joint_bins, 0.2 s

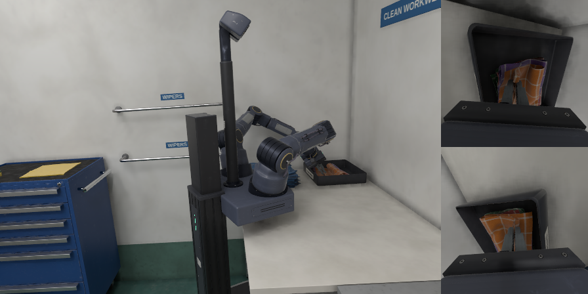R joints -16 90 42 58 -105 67 23, 620 135 863, 54 -11 -83, -70 49 -52, 3. L joints 32 65 35 72 -58 29 -100, 681 247 863, 48 -24 -85, 74 -41 53, 6. Torso joints 577. Base. Camera -562 -1130 1420, 38 90 -22, 91 -41 -7

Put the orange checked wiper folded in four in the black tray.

129 128 129 128 127 129 128 4 128 128 128 128 128 128 128 10 128 128 128 128
